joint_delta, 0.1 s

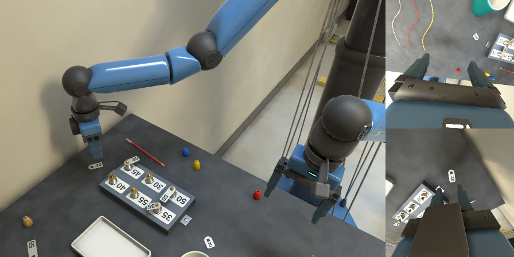R joints 46 38 55 0 -92 -1, 486 -628 928, 2 -1 -100, -70 -71 -1, 36. L joints -34 26 93 4 -107 -151, 519 -93 1027, 13 -16 -98, -12 -98 15, 94. Torso joints 768. Camera 968 -121 1602, -67 -29 -68, -40 92 0

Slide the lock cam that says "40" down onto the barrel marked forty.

R506527419497543501500 L500500500500500500500
